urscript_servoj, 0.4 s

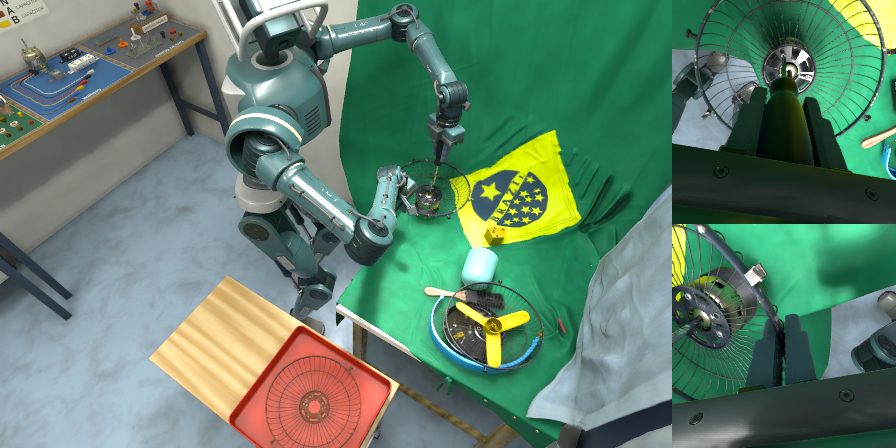R joints 72 34 -105 114 47 -57 -44, 396 -40 847, 27 29 -92, -62 -67 -40, 5. L joints 98 22 -107 89 -82 77 101, 488 74 979, 0 0 -100, 60 -80 0, 29. Torso joints 442. Base. Camera 328 -888 1820, -11 61 -78, 99 14 -4
servoj([1.2482, 0.5913, -1.8304, 1.9983, 0.8275, -0.9941, -0.7642]) # right
rq_move(243) # right
servoj([1.7130, 0.3924, -1.8601, 1.5461, -1.4296, 1.3384, 1.7608]) # left
rq_move(187) # left
set_torso([0.442])
set_base([0.000, 0.000, 0.0000])

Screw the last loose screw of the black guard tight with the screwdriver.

servoj([1.2450, 0.5961, -1.8304, 2.0037, 0.8130, -0.9877, -0.7621]) # right
rq_move(255) # right
servoj([1.7325, 0.3850, -1.9009, 1.5425, -1.4034, 1.3065, 2.4348]) # left
rq_move(255) # left
set_base([0.000, 0.000, -0.0002])
